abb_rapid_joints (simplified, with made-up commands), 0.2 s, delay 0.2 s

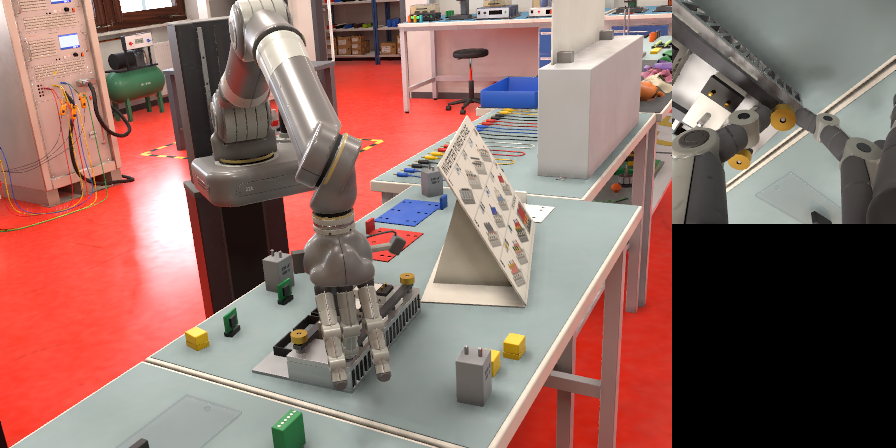R joints 6 53 -1 66 -19 72 -14, 751 -81 80, 0 0 -100, 98 -22 0, 22, tips 0 -25 175, 30 111 168, 0 21 178, -30 110 168. Torso joints 724. Base. Camera 1642 -448 606, -87 36 -34, 41 91 -8
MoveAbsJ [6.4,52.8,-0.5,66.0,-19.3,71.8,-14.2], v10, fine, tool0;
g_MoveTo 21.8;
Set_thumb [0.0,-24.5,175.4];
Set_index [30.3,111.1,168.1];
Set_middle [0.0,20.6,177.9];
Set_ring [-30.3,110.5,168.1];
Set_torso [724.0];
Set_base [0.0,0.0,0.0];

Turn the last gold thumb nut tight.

MoveAbsJ [11.2,53.0,8.2,66.1,-27.3,72.1,-52.5], v200, fine, tool0;
g_MoveTo 28.3;
Set_thumb [0.0,-28.1,174.9];
Set_index [30.3,113.0,166.7];
Set_middle [0.0,23.0,177.3];
Set_ring [-30.3,113.1,166.2];
